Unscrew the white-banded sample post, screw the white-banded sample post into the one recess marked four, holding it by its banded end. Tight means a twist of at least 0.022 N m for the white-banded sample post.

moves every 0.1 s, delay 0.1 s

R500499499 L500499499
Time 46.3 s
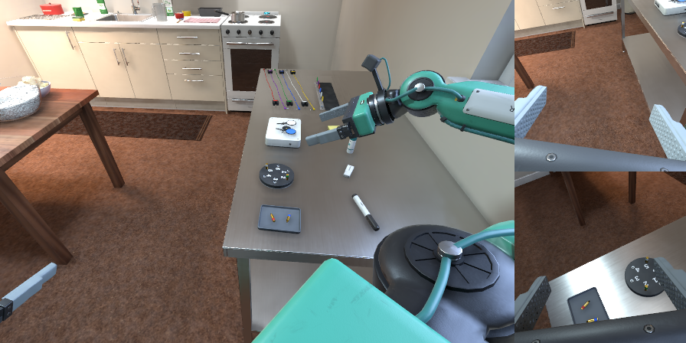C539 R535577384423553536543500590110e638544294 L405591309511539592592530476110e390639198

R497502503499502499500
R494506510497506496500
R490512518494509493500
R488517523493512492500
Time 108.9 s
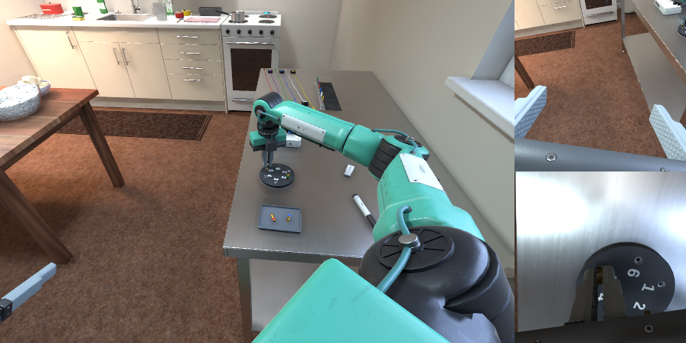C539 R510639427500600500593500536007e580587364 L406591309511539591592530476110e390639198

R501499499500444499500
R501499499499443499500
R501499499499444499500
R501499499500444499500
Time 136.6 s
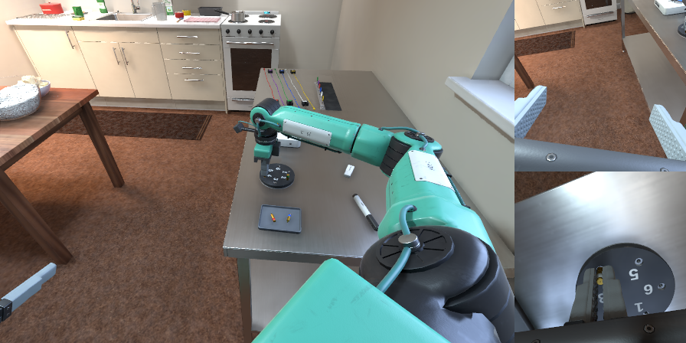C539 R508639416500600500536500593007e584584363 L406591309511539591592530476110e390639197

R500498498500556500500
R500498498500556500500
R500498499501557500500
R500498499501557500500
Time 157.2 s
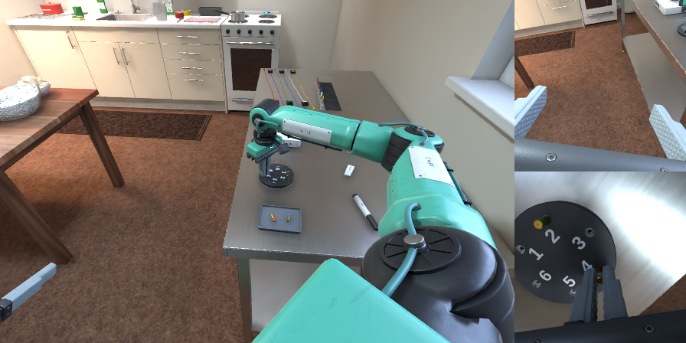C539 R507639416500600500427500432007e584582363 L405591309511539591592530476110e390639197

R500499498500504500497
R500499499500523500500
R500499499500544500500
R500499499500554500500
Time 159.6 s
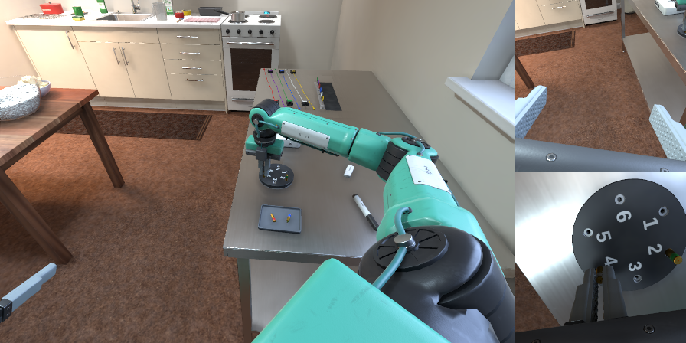C539 R507640416500600500591500458007e583588362 L406591309511539591592530476110e390639197

R500498499501557501500
R500498498500556500500
R500498498500557500500
R499498499501556500500
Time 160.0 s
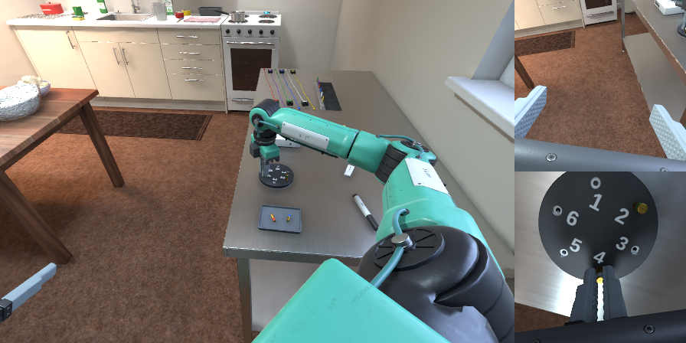C539 R507640416500600500531500405007e583589362 L406591309511539591592530476110e390639197

R499498499501552501500
R500498499500534501500
hold
R500498498500502500500
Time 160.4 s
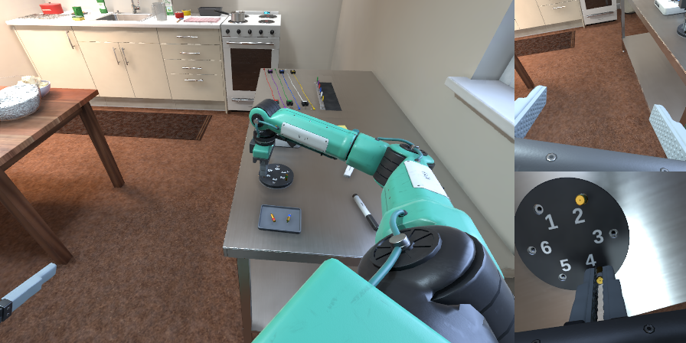C539 R507640416500600500471500404007e582591361 L406591309511539591592530476110e390639197

hold
hold
R500498499500500500507
hold
hold
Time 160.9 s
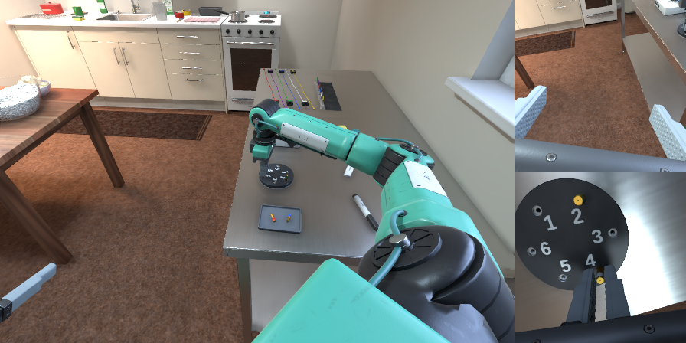C539 R507639416500600500471500404014e582591361 L405591309511539591592530476110e390639197

hold
R500499498500496500500
R500499498500477500500
R500499499500457500500
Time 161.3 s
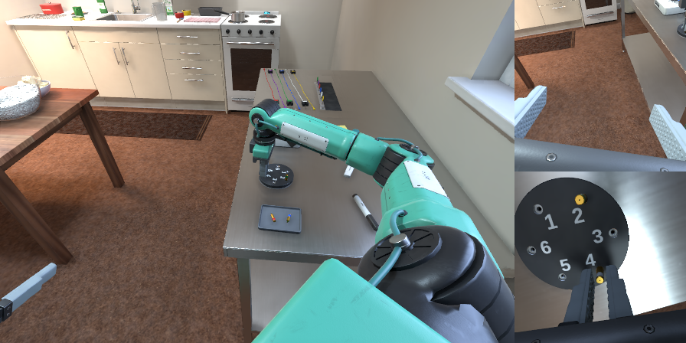C539 R507640416500600500476500403014e582591361 L406591309511539591592530476110e390639197

R500498499500447500500
R500498499500445500500
R500498499500444500500
R500499499501444500500
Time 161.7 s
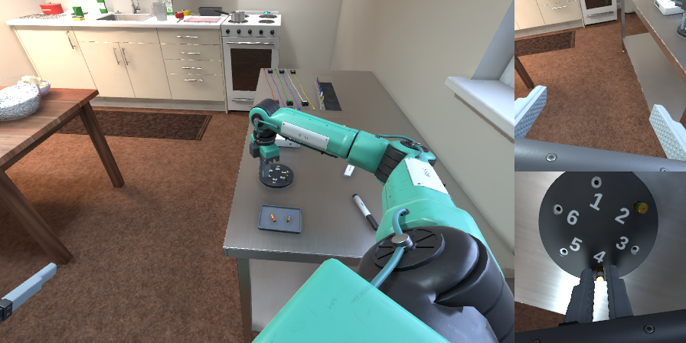C539 R507639416500600500550500414014e583590362 L406591309511539591592530476110e390639198

R500499499501444500500
R501499498500444499500
R500499498500445499500
R500498499500445500500
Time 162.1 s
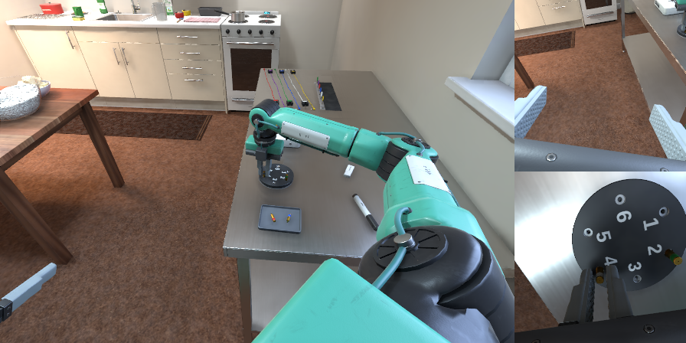C539 R507640416500600500597500477014e583588362 L406591309511539591592530476110e390639198

R500498499500445500500
R500498499500445500500
R500499498500444500500
R501499499500444499500
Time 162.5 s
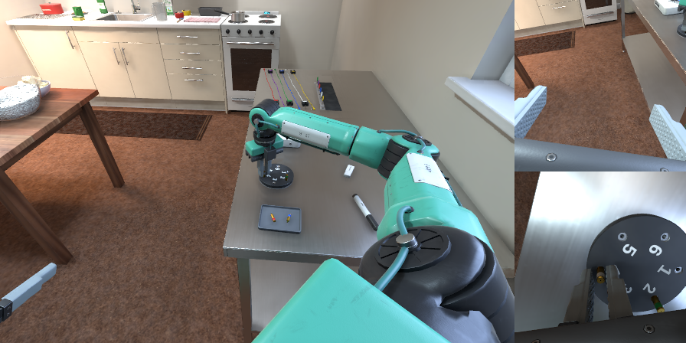C539 R507639416500600500584500554014e584586363 L406591309511539591592530476110e390639198

R500498499500443499500
R500498499500444500500
R500499498500444500500
R500499499500444500500
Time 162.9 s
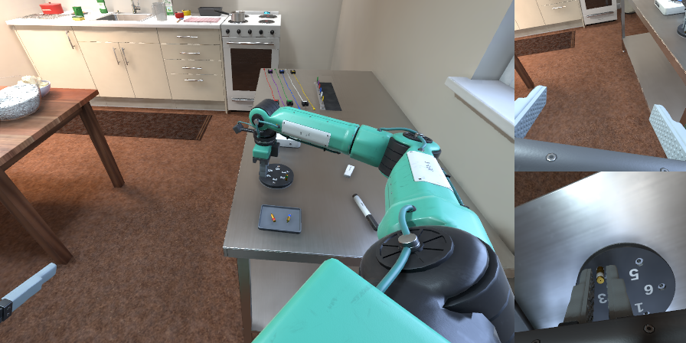C539 R507640416500600500518500598014e584585363 L406591309511539591592530476110e390639198

R500498499500444500500
R500498499499445499500
R500499498500444499500
R500499498500443500500
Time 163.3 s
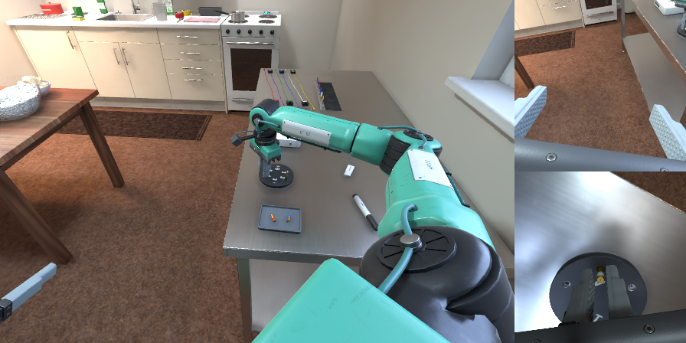C539 R507639416500600500442500581014e584584363 L405591309511539591592530476110e390639198

R500499499500443500500
R500498499500444499500
R500498499500444499500
R500498499500448500500
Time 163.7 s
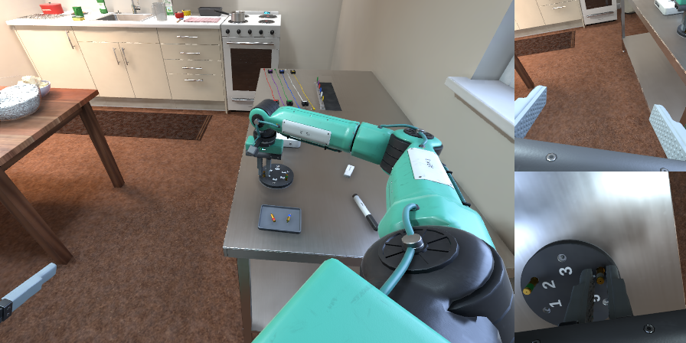C539 R507639416500600500401500513014e584583363 L405591309511539591592530476110e390639197

R501499499500467500500
R501499498500487500500
hold
hold
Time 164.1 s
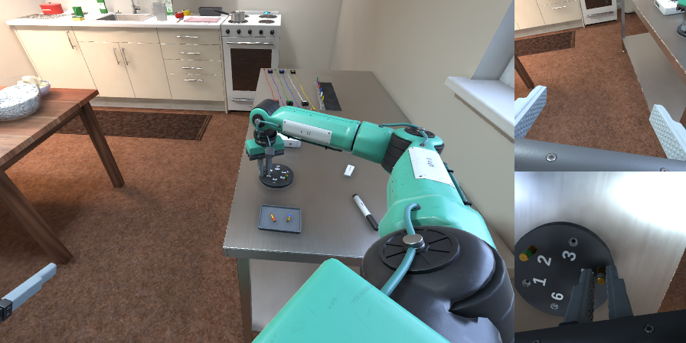C539 R507639416500600500404500472014e584582363 L405591309511539591592530476110e390639198

R500499499500501500486
hold
hold
R500498499
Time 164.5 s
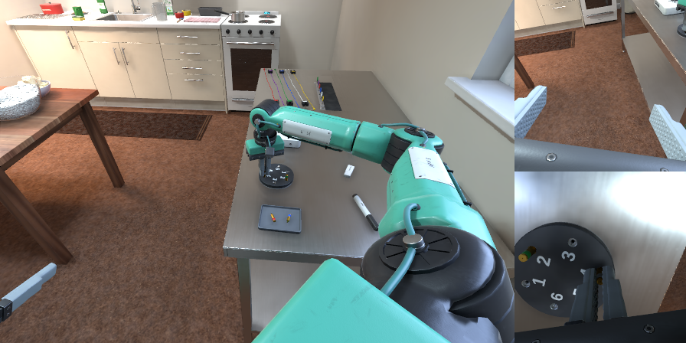C539 R507640416500600500404500473006e584582363 L406591309511539591592530476110e390639198

R500498499500503500500
R500498499500522500500
R500498499500543500500
R500498499500554500500
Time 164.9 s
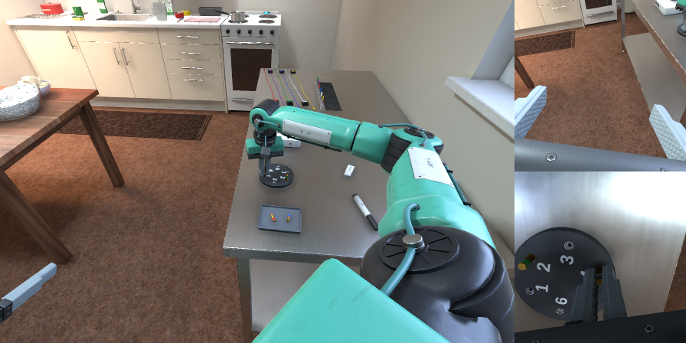C539 R507640416500600500400500494006e584582363 L406591309511539591592530476110e390639198

R500498499501555500500
R500498499501555500500
R500498499501555500500
R501498499501556500500
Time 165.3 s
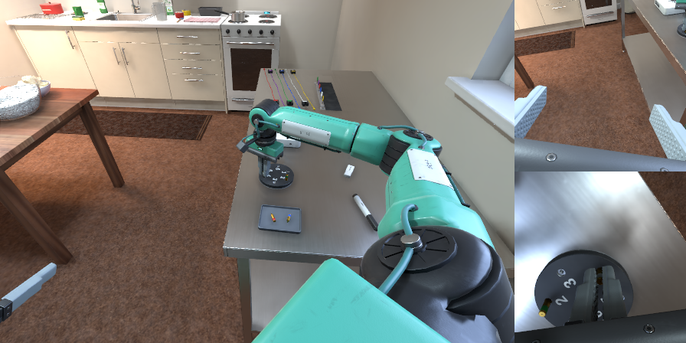C539 R507640416500600500426500568006e584583363 L406591309511539591592530476110e390639197

R501498499501553501500
R500498499500540501500
R500498499500527500500
R500498498500520500500
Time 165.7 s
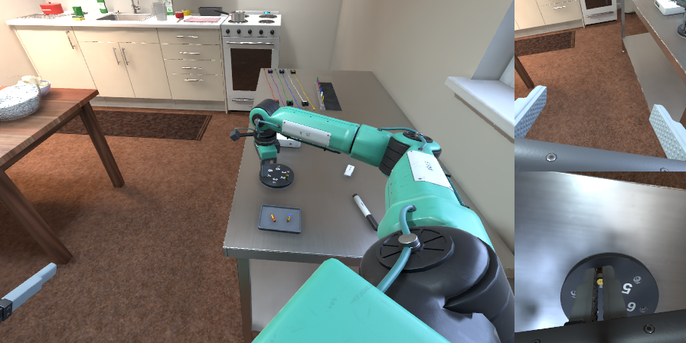C539 R507640416500600500484500599007e584585363 L406591309511539591592530476110e390639197

R500498498501518500500
R500498498501518500500
R500498499500520500500
R500498499500533500500
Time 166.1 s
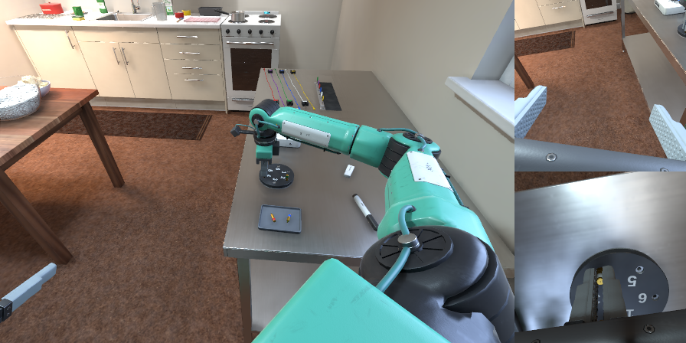C539 R507640416500600500511500599007e584585363 L406591309511539591592530476110e390639197

R500498499501547500500e498500501
R500498498501554501500
R500498498501555501500
R500498498501555500500
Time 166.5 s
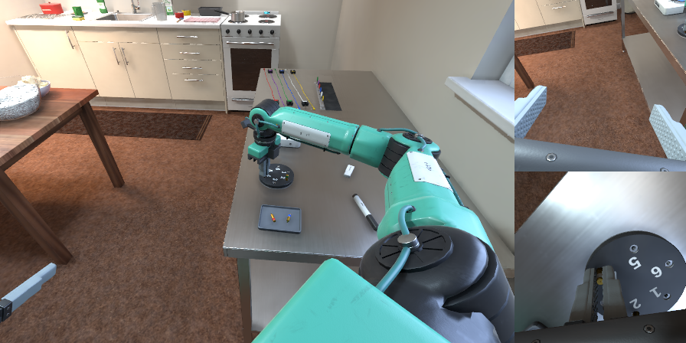C539 R507640416500600500571500571007e584585363 L405591309511539591592530476110e390639197

R500498499500555500500
R500498499500556500500
R500498499501554500500
R499498499501542500500
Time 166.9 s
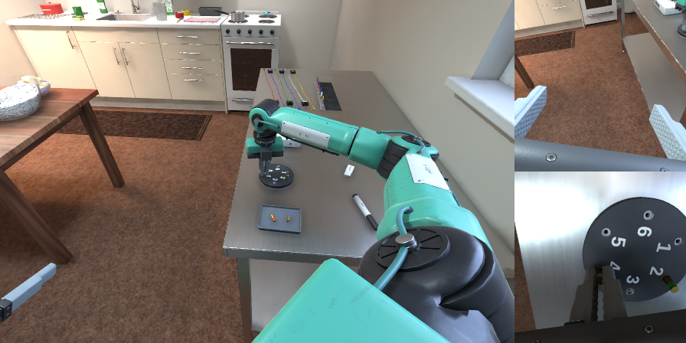C539 R507640416500600499600500499007e583587362 L405591309511539591592530476110e390639197

R499498499501528500500
R499498499501516500500
R499498499501510501500
R499498499500507501500
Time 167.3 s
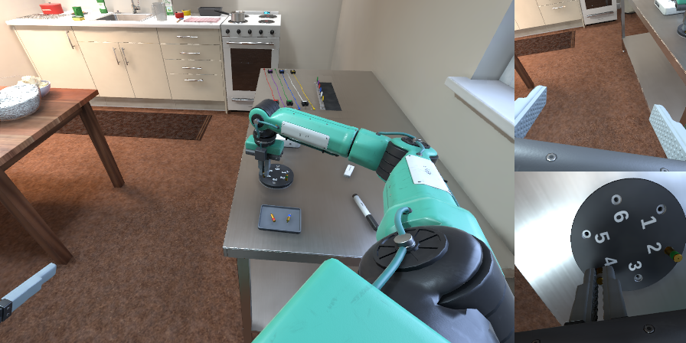C539 R507640416500600500592500462007e583588362 L405591309511539591592530476110e390639197

R500498499500506500500
R500498498500506500500
R500498498500507500500
R500498498500507500500
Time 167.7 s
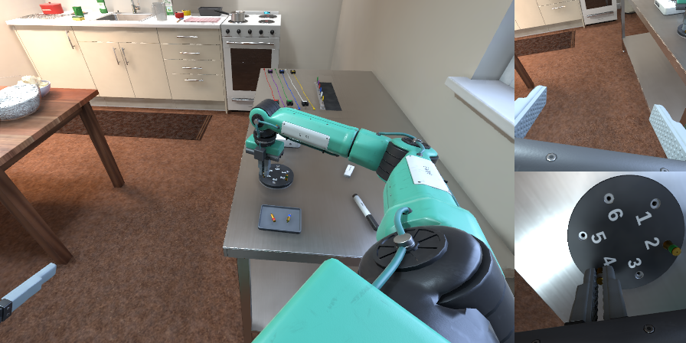C539 R507640416500600500588500453007e583588362 L405591309511539591592530476110e390639197

R499498498500507500500
R499498499500507500500
R500498499500507500500
R500498499500507500500
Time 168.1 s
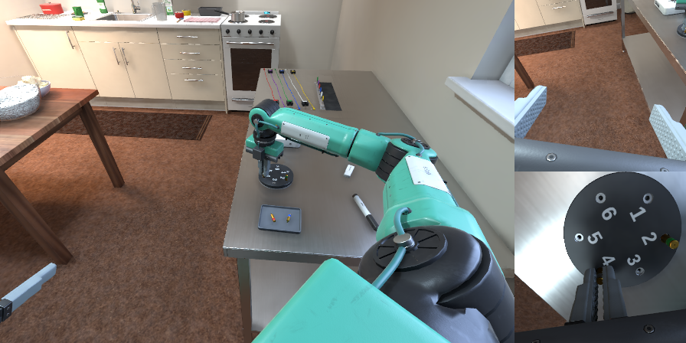C539 R507640416500600500583500444007e583588362 L405591309511539591592530476110e390639197

R500498499500507500500
R500499499500499500500
hold
hold
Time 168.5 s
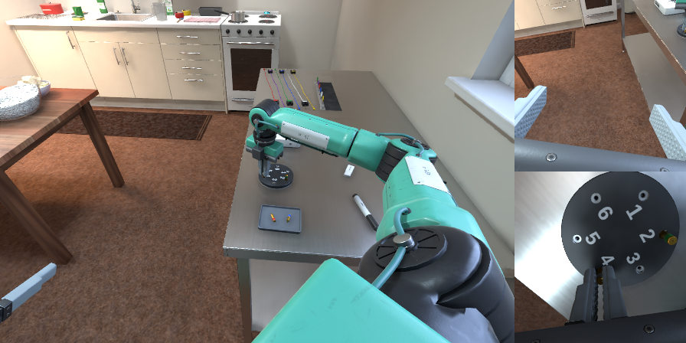C539 R507640416500600500581500442007e583588362 L405591309511539591592530476110e390639197

hold
hold
R500498498500505500500
R500498498500511500500
R500498498500514500500
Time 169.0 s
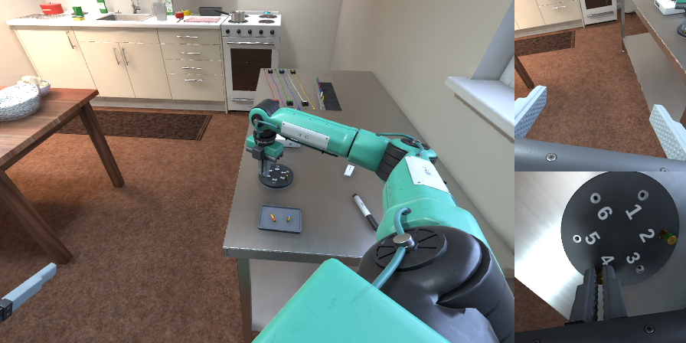C539 R507640416500600500578500438007e583588362 L406591309511539591592530476110e390639197

R500498499500514500500
R500498499500513500500
R500498499500513500500
R500498499501514500500
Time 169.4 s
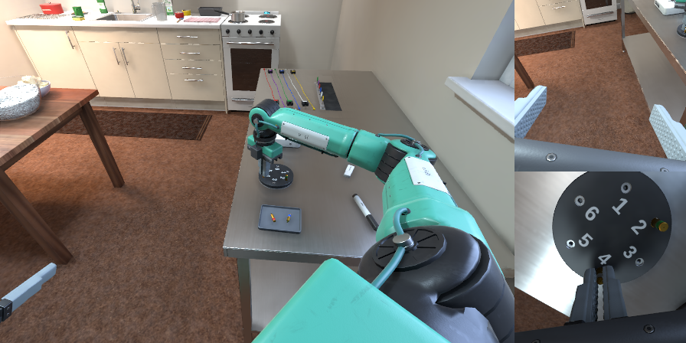C539 R507640416500600499565500424007e583589362 L406591309511539591592530476110e390639198

R500498499501513500500
R500498499500508500500
hold
hold
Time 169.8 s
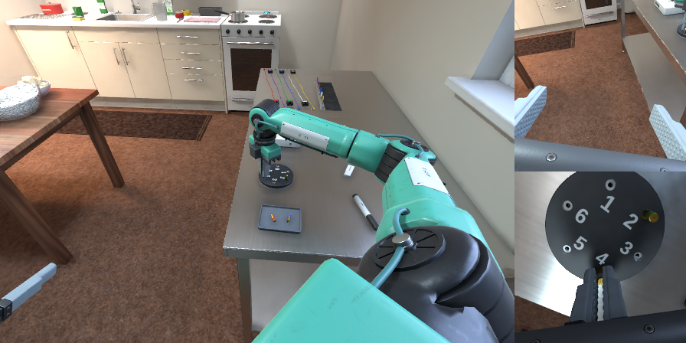C539 R507640416500600500553499415006e583589362 L405591309511539591592530476110e390639197

R500498499501500500519
hold
hold
hold
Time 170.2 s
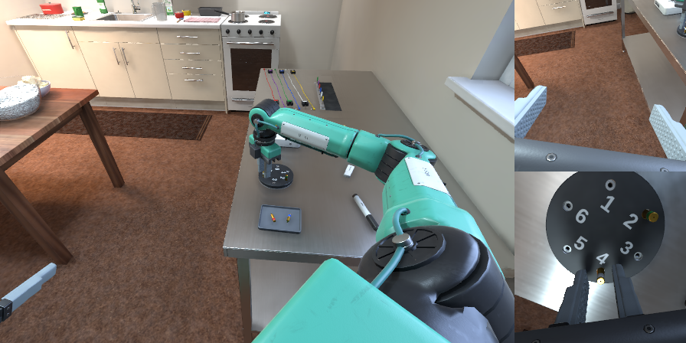C539 R507640416500600500553500415025e583589362 L405591309511539591592530476110e390639198

R500497498
R500489498
R500478499501500501500
R500469499507500502500
R501465497513500503500
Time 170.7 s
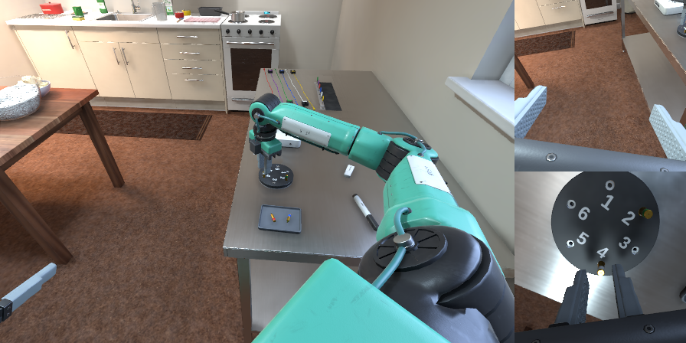C539 R507634416499600502553502415025e583588362 L406591309511539591592530476110e390639197

R502463493517500504500
R502464488518500505500
R504466482519500505500
R505468479518500505500
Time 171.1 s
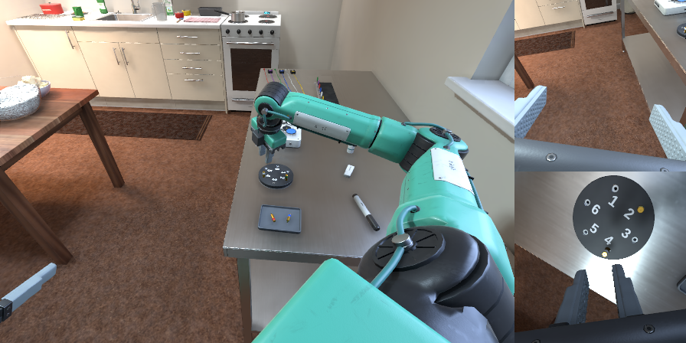C539 R508619413494596526552526419025e593580359 L406591309511539591592530476110e390639198

R505475480515500505500
R503483484511500504500
R501492491
R500497496
